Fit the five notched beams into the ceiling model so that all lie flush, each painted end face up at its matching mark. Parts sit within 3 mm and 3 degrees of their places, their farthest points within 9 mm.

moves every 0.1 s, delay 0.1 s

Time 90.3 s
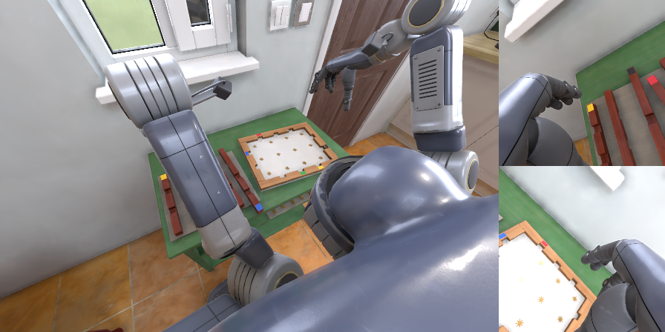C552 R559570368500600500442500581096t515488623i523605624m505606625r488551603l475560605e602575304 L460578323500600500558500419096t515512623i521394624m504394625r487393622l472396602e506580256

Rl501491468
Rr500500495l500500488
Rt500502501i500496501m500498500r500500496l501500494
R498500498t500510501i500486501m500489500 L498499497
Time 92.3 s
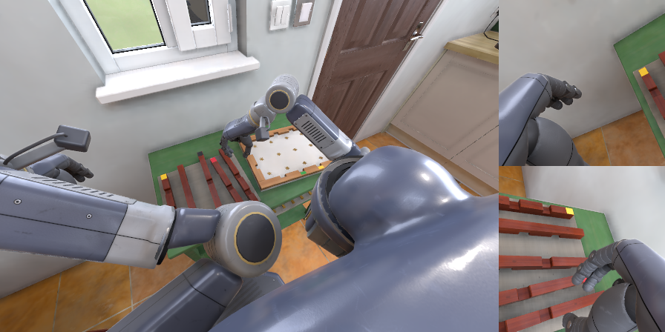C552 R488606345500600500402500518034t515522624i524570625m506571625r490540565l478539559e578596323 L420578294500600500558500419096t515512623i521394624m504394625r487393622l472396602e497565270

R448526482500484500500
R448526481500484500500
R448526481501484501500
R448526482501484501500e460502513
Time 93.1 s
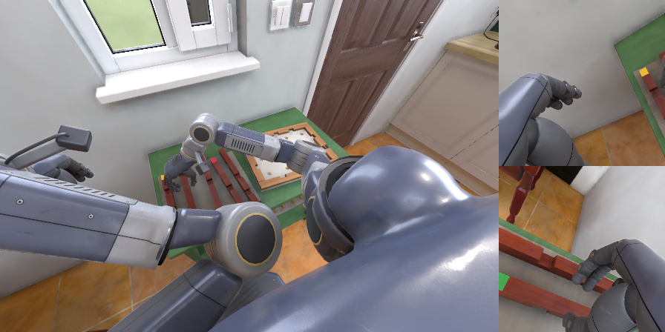C552 R443630329501600500405501469034t515523624i524571625m506571625r490540566l478539560e543599335 L420578294500600500558500419096t515512623i521394624m504394625r487393622l472396602e498566269

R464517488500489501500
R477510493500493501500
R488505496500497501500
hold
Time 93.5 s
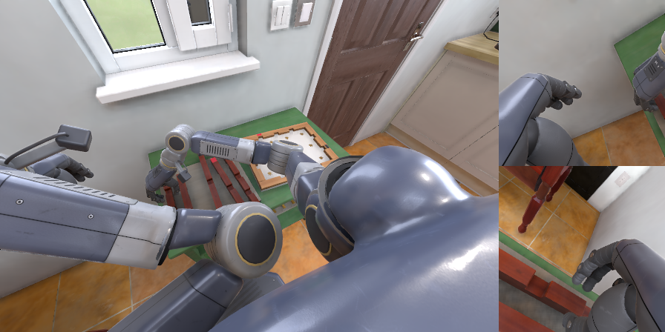C552 R430636325500600500411500455034t515523624i524571625m506571625r490540566l478539560e528599336 L420578294500600500558500419096t515512623i521394624m504394625r487393622l472396602e498565269

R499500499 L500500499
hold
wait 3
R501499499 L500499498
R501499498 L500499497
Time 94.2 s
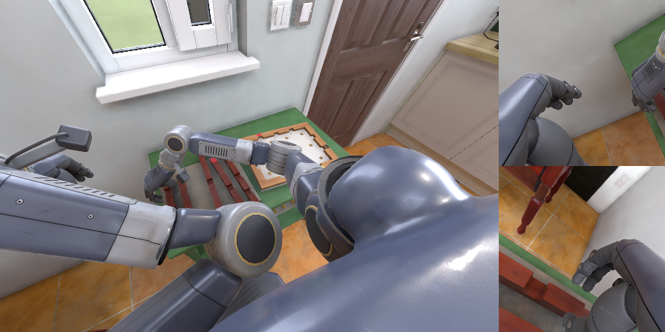C552 R429637325500600500411500455034t515523624i524571625m506571625r490540566l478539560e527599335 L420578294500600500558500419096t515512623i521394624m504394625r487393622l472396602e498565269

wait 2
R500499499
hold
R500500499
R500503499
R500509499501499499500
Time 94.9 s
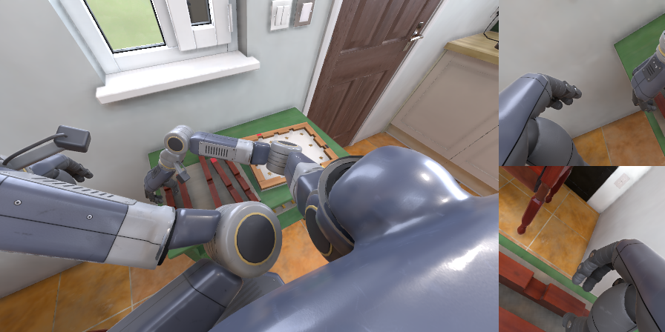C552 R429637324500600500411500455034t515523624i524571625m506571625r490540566l478539560e527599335 L420578293500600500558500419096t515512623i521394624m504394625r487393622l472396602e498565269

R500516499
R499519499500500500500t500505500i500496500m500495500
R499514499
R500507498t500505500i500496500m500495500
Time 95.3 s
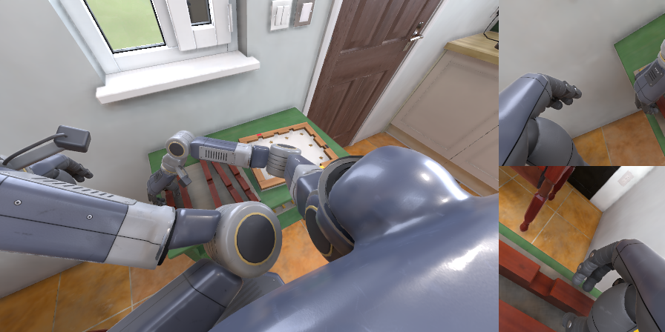C552 R429642325501600500411501454033t515523624i524571625m506571625r490540566l478539560e527601334 L420578293500600500558500419096t515512623i521394624m504394625r487393622l472396602e498565269

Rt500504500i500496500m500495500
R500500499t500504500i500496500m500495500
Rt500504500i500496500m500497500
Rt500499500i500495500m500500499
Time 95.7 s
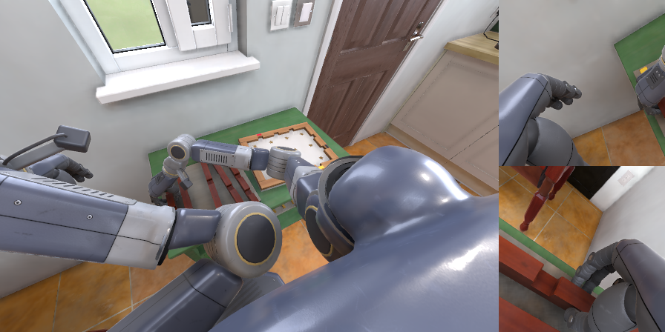C552 R429645324500600500411500455022t515528625i524565625m506564626r490540566l478539560e527602333 L420578293500600500558500419096t515512623i521394624m504394625r487393622l472396602e498565269

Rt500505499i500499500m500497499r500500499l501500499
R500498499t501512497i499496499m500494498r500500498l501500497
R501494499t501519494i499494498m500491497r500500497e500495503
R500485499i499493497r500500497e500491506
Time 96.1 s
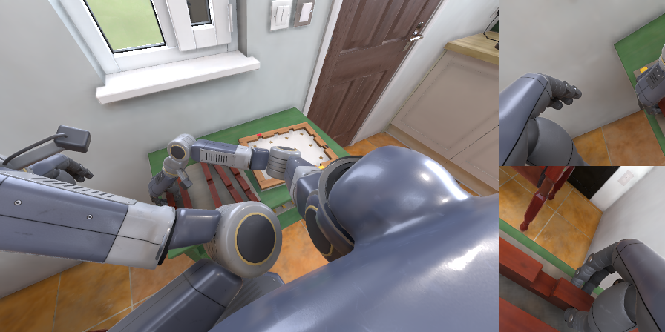C552 R429645324500600500411500455020t516529625i524564626m506563626r491540565l479539558e527602333 L420578293500600500558500419096t515512623i521394624m504394625r487393622l472396602e498565269

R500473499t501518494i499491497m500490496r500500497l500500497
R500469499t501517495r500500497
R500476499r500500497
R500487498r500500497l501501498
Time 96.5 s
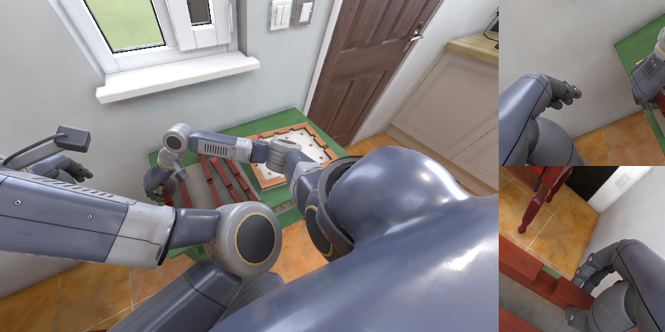C552 R429634325500600500411500455018t516530624i524563625m507563626r491540561l479539555e526598336 L420578293500600500558500419096t515512623i521394624m504394625r487393622l472396602e498565269

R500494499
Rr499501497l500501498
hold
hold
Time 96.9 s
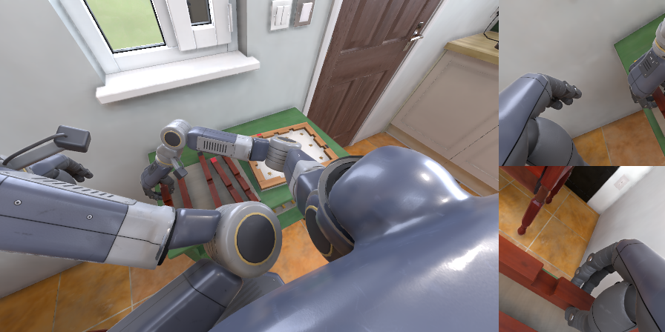C552 R429632324500600500411500455018t516530624i524563625m507563626r490540558l479541553e526596337 L420578293500600500558500419096t515512623i521394624m504394625r487393622l472396602e498565269

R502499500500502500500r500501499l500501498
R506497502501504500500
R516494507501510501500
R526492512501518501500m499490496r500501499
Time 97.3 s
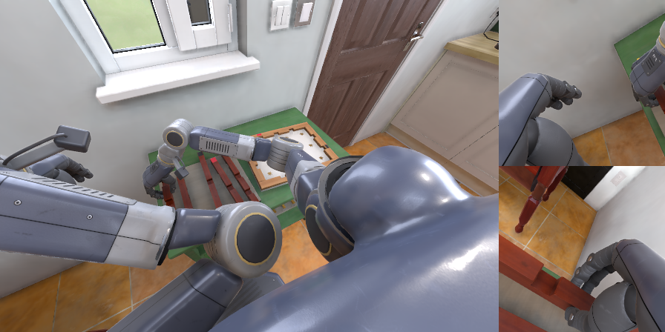C552 R431631326500600501409500459018t516530624i524563625m507563626r490541557l478542551e527597337 L420578293500600500558500419096t515512623i521394624m504394625r487393622l472396602e498565269

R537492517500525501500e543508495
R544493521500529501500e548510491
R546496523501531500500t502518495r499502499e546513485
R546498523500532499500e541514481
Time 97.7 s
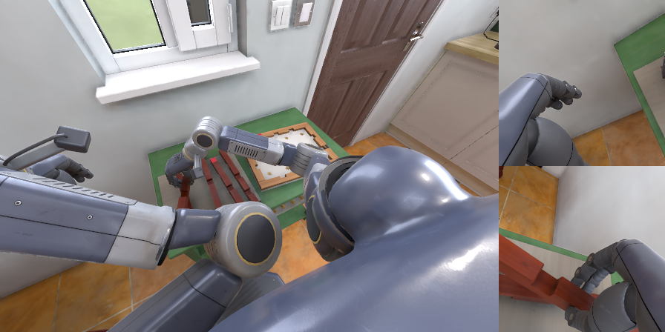C552 R447628334498600501400498497018t516530624i524563625m506563626r490542556l478542551e545601334 L420578293500600500558500419096t515512623i521394624m504394625r487393622l472396602e498565269

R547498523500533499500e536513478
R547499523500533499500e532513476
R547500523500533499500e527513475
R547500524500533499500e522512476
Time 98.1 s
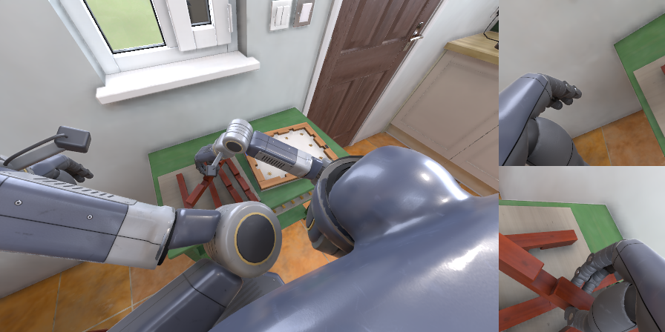C552 R468628345499600502411498545018t516530625i524563625m506563625r489543556l478542551e562607324 L420578293500600500558500419096t515512623i521394624m504394625r487393622l472396602e498565269

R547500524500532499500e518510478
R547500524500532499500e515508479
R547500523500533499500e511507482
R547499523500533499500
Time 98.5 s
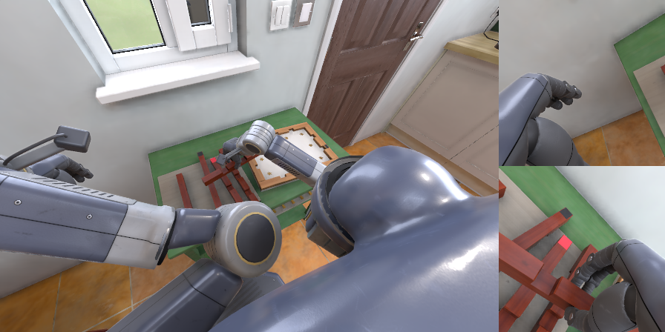C552 R489628356500600502443499582018t516530625i524563625m506563625r489543556l478542551e570612313 L420578293500600500558500419096t515512623i521394624m504394625r487393622l472396602e497565270

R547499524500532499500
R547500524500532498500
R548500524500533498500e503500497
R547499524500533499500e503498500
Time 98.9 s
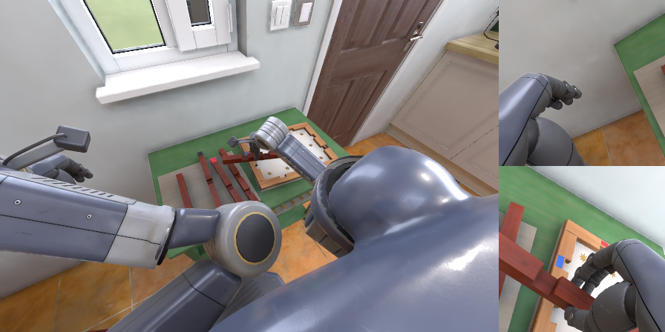C552 R507628365501600501483499599018t516530625i524563625m506563625r489543556l478542551e572615307 L420578293500600500558500419096t515512623i521394624m504394625r487393622l472396602e497565270

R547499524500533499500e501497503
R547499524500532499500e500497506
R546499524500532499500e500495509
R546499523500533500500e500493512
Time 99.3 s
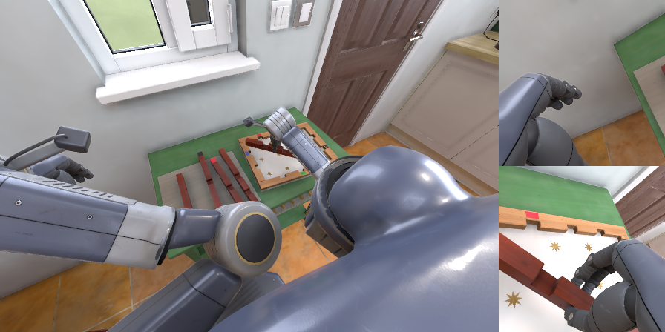C552 R531629377502600500538499592018t516530625i524563625m506563625r489543556l478542551e573614307 L420578293500600500558500419096t515512623i521394624m504394625r487393622l472396602e497565270

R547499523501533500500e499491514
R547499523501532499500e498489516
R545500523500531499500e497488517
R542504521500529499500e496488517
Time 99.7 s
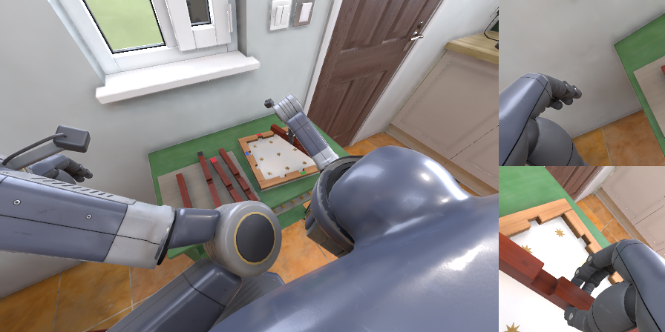C552 R552629388502600499578499563018t516530625i524563625m506563625r489543556l478542551e573610313 L420578293500600500558500419096t515512623i521394624m504394625r487393622l472396602e497565270

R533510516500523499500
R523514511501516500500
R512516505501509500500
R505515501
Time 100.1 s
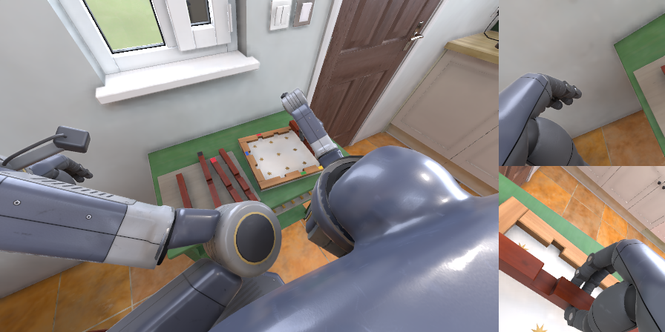C552 R565634394501600498594500535018t516530625i524563625m506563625r489543556l478542551e571607318 L420578293500600500558500419096t515512623i521394624m504394625r487393622l472396602e497565269

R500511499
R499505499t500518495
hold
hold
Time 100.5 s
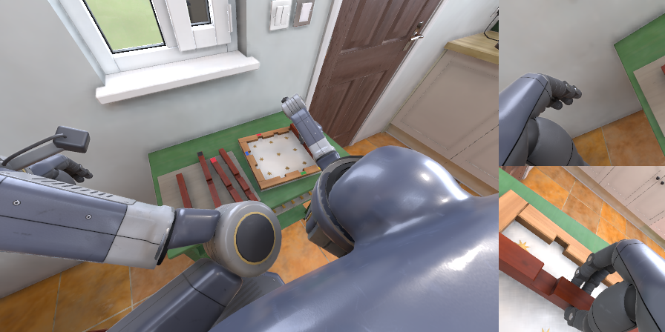C552 R565638395501600499594499534018t516530625i524563625m506563625r489543556l478542551e570609317 L420578293500600500558500419096t515512623i521394624m504394625r487393622l472396602e497565269

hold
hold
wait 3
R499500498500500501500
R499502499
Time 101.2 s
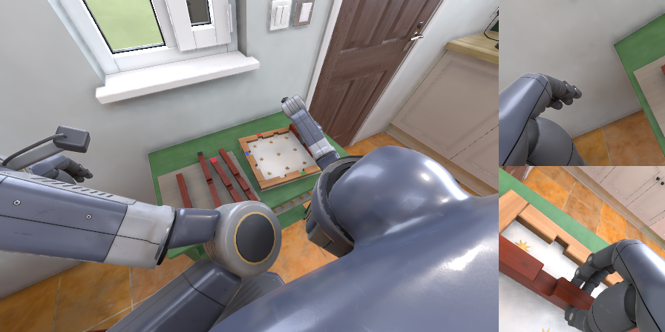C552 R565638395501600499594499535018t516530625i524563625m506563625r489543556l478542551e570609317 L420578293500600500558500419096t515512623i521394624m504394625r487393622l472396602e497565269

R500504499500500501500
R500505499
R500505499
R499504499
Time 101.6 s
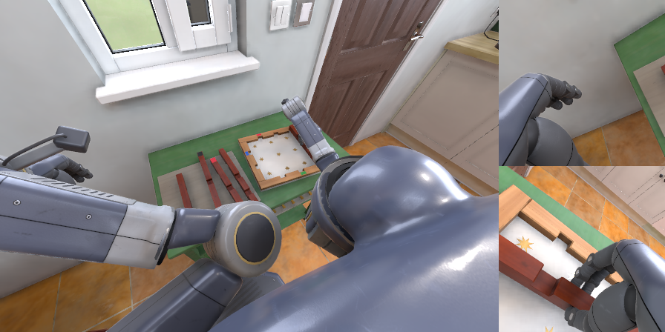C552 R565641395500600498594501535018t516530625i524563625m506563625r489543556l478542551e570610316 L420578293500600500558500419096t515512623i521394624m504394625r487393622l472396602e497565269

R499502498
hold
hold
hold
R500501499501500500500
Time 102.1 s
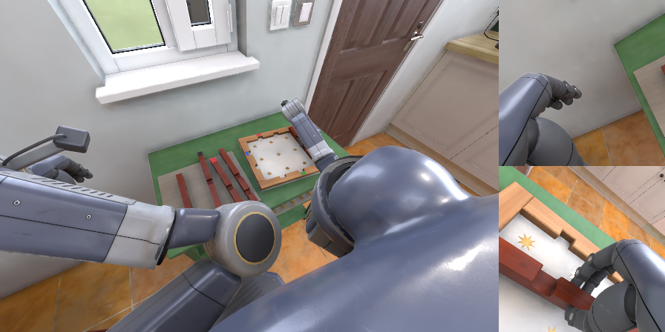C552 R565642395500600498594500535018t516530625i524563625m506563625r489543556l478542551e569610316 L420578293500600500558500419096t515512623i521394624m504394625r487393622l472396602e497565269

R500503498
R500503498501500501500
R500505498501500501500t501514496i499494499m500492497
Rt500505499i500498500m500497499
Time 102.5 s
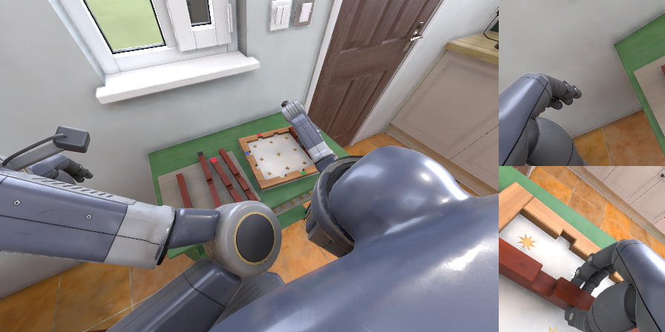C552 R565643395500600500594500535018t515530625i524563625m506563625r489543556l478542551e569611315 L420578293500600500558500419096t515512623i521394624m504394625r487393622l472396602e497565270

Rt500499500i500501500m500501500
Rt500498500i500502500m500502500
Rt500497500i500504500m500504500
Rt500496500i500504500m500504500
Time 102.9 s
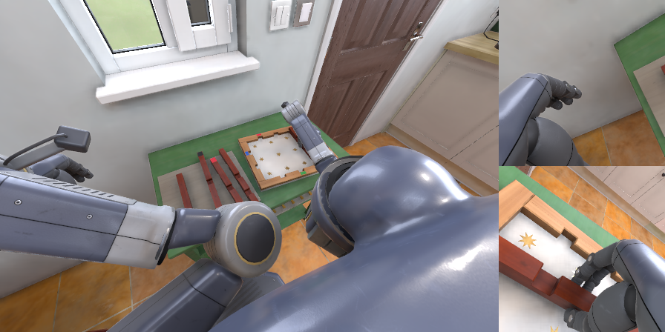C552 R565644395499600500594501535023t516527625i524565626m507565625r489543556l478542551e569611315 L420578293500600500558500419096t515512623i521394624m504394625r487393622l472396602e497565270

Rt500494500i500506500m500507500r500498504l500498504
Rt500496500i500504500m500505500l500499503
R500498499m500503500r500498507l501498506
Rr500500504l501499504
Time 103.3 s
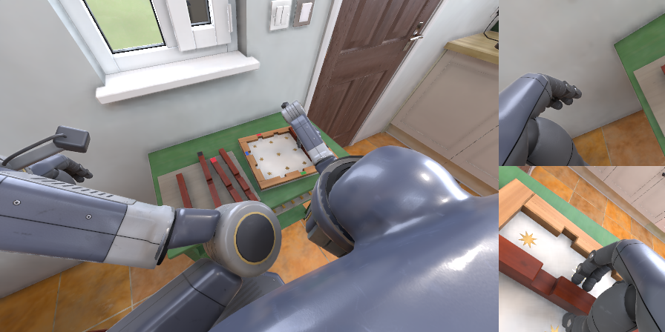C552 R565644395499600500594501535034t515522625i524571626m507571625r490541559l478540554e569612315 L420578293500600500558500419096t515512623i521394624m504394625r487393622l472396602e497565270

R500498500r500500504l500500503
Rl500500502
Rr500500502
Ri499500500r500500502
Rl501500501
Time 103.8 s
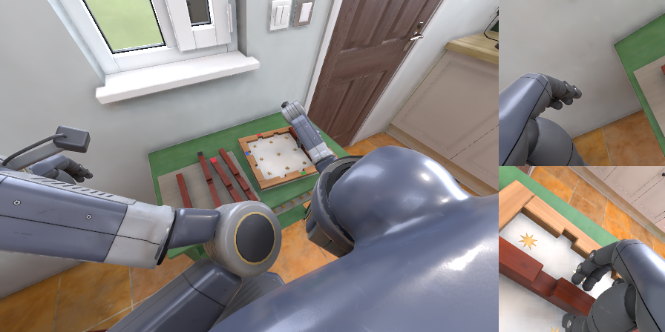C552 R565644395499600500594501535034t515522625i524571626m507571625r490541565l478539558e569611315 L420578293500600500558500419096t515512623i521394624m504394625r487393622l472396602e497565270

R500497498r500499501l501500501
R500495498
R500488499r500499501e504494504
R499479499e505490507
R498474497500497500500
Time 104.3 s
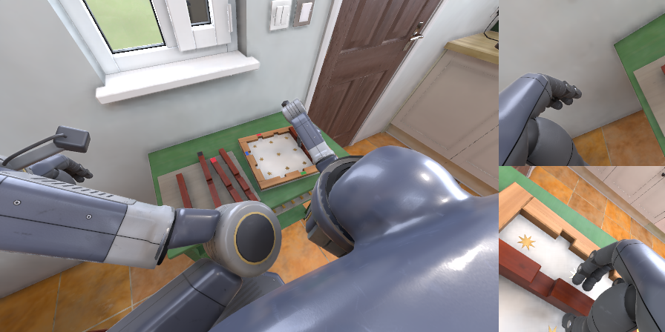C552 R565642395499600500594501535034t515522625i523571626m507571625r490540566l479539559e570610315 L420578293500600500558500419096t515512623i521394624m504394625r487393622l472396602e497565270

R494476495500493500500
R490483491500486500500
R483491487500478500500
R478497484500472500500e510510479
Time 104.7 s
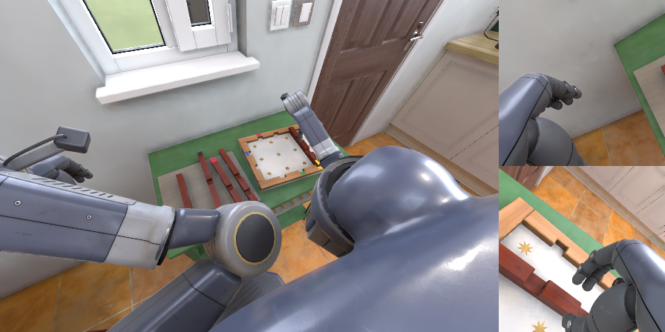C552 R562632393499600500589500545034t515522625i523571626m507571625r490540566l479539559e572609315 L420578293500600500558500419096t515512623i521394624m504394625r487393622l472396602e497565269

R476499482500468500500e511510476
R475499481500466500500e509510475
R474499482500466500500e508509476
R474499482500467500500e507507478
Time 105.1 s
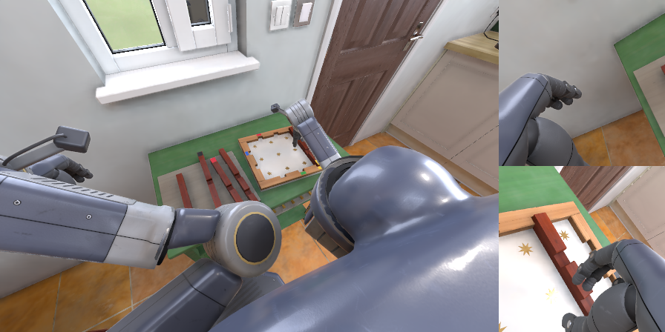C552 R552632386500600500559500581034t515522625i523571626m507571625r490540566l479539559e576613305 L420578293500600500558500419096t515512623i521394624m504394625r487393622l472396602e497565270

R475500481500467501500e507506479
R475499481500467501500e507504481
R475499481500466500500e506501485
R475499482500466500500e507499488
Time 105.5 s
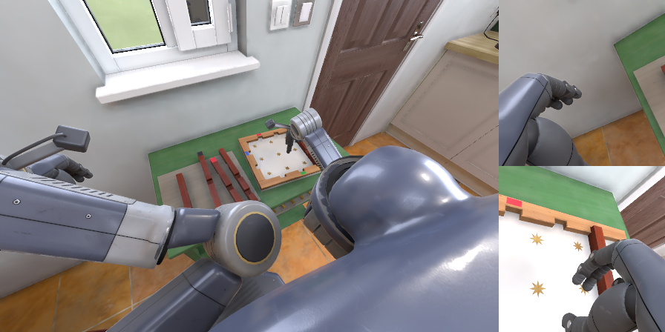C552 R541631379500600500513500599034t515522625i523571626m507571625r490540566l479539559e580615296 L420578293500600500558500419096t515512623i521394624m504394625r487393622l472396602e497565270

R475500482500467500500e507497492
R475499482500467500500
R475499481500466500500
R475499481500466500500
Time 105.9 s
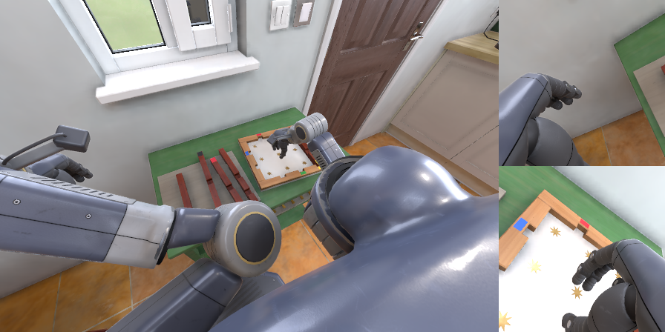C552 R530631371500600500462500593034t515522625i523571626m507571625r490540566l479539559e583615292 L420578294500600500558500419096t515512623i521394624m504394625r487393622l472396602e497565270

R475499482500467500500
R475500482499467500500
R475500481499466500500e504489515
R475499481500466501500e502489518
